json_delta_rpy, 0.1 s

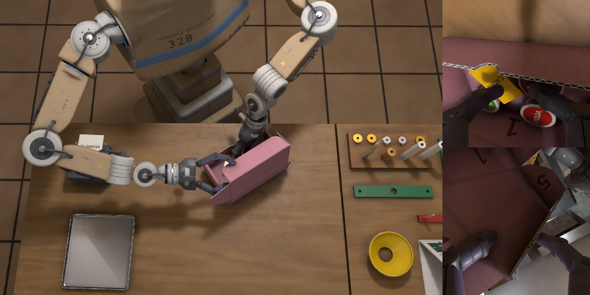R 480 -152 973, 53 84 -13, -66 50 56, 45, tips 0 -30 146, 0 31 147. L 430 -56 848, 24 -33 -91, 3 94 -33, 29, tips 0 23 146, 0 -23 146. Base. Camera 697 -339 2103, -25 18 -95, 57 82 0

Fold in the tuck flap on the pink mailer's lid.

{"right": {"position": {"x": 1.0, "y": 0.1, "z": -1.2}, "rotation": {"roll": -0.2, "pitch": 0.4, "yaw": 0.2}, "grip": 0.24, "index": {"index_x": 0.0, "index_y": -1.2, "index_z": -0.2}}, "left": {"grip": 0.27}}
